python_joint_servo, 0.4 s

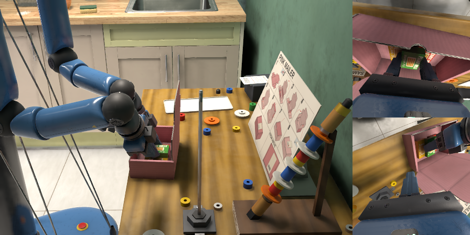R joints 10 -5 113 32 -99 1, 439 -164 141, 21 49 -85, 0 87 50, 0. L joints -39 -4 97 -16 -73 40, 431 8 41, 42 -1 -91, 1 100 0, 48. Torso joints 687. Base. Camera 600 -1089 753, -8 88 -48, 100 8 -2
right.servo_j([0.182, -0.090, 1.978, 0.551, -1.724, 0.011])
right.gripper.move(0.000)
left.servo_j([-0.676, -0.073, 1.686, -0.274, -1.272, 0.706])
left.gripper.move(0.048)
torso.move(0.687)
base.move(0.000, 0.000, 0.000)

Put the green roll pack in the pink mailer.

right.servo_j([0.182, -0.091, 1.979, 0.551, -1.724, 0.011])
left.servo_j([-0.676, -0.073, 1.683, -0.274, -1.269, 0.707])
left.gripper.move(0.062)
